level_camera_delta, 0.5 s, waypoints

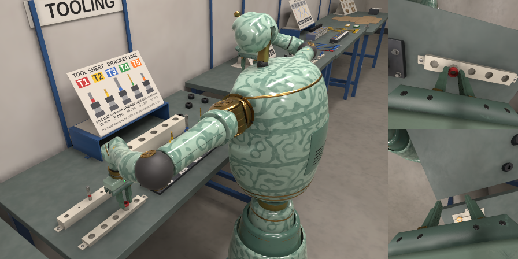R 266 533 1588, -1 100 0, -78 -1 63, 54. L -267 736 834, 0 100 0, -60 0 -80, 24. Base. Camera 1602, -2 48 88, 100 4 0

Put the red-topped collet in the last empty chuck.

R500500500 L523422541500500500476 B500500500
